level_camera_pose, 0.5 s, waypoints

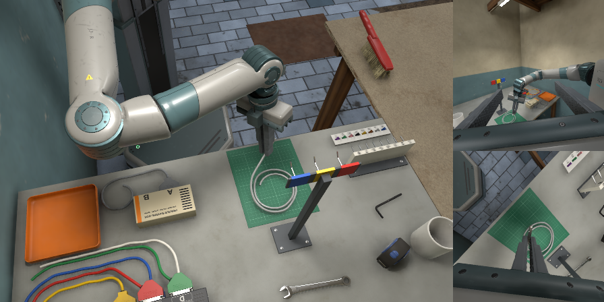R 121 768 474, 15 98 -16, 76 -21 -62, 7. L 220 380 883, -50 7 -86, -86 -13 49, 128. Camera 873, 2 85 52, 100 -2 0
R530692368515598484576479438007 L555595471450507414414487549128

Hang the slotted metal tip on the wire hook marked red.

R538672364548588498533480408000
